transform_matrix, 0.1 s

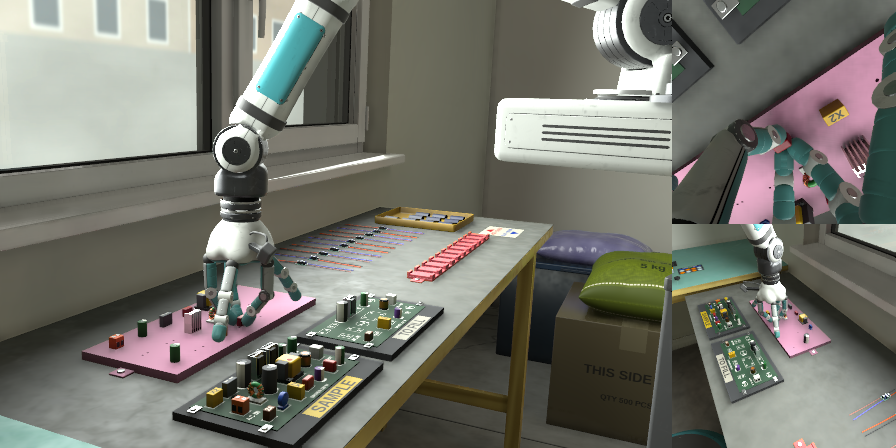R 490 359 17, 0 0 -100, 96 29 0, 6, tips 0 -11 146, 108 -35 134, 6 9 146, -7 9 146, -108 -35 133. Camera -272 999 348, 66 -73 -18, -74 -67 3
matrix: -0.291 0.957 0.000 0.490 0.957 0.291 0.002 0.359 0.002 0.000 -1.000 0.017; gripper: 0.006; thumb: 0.000 -0.011 0.146; index: 0.108 -0.035 0.134; middle: 0.006 0.009 0.146; ring: -0.007 0.009 0.146; little: -0.108 -0.035 0.133

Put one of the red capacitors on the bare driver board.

matrix: -0.291 0.957 0.000 0.490 0.957 0.291 0.002 0.359 0.002 0.001 -1.000 0.033; gripper: 0.000; thumb: 0.000 0.003 0.138; index: 0.102 -0.033 0.138; middle: 0.000 0.000 0.139; ring: -0.001 0.001 0.140; little: -0.102 -0.033 0.138
